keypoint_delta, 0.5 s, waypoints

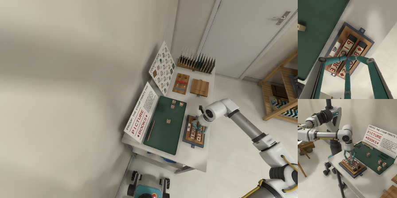R 343 873 318, 3 100 4, 96 -1 -29, 2, tips 0 -9 200, 5 4 199, -5 4 199. Camera 935, 0 84 54, 100 1 0

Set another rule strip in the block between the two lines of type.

R503501503501500495492501498t500505498i497497499m504497499
